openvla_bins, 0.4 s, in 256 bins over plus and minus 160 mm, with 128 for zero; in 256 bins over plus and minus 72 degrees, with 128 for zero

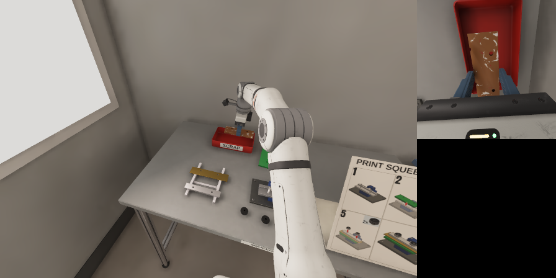R 160 -46 860, 0 71 71, 29 -67 68, 48. Camera 590, 0 -80 -60

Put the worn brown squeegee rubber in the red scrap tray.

125 166 168 117 128 128 97
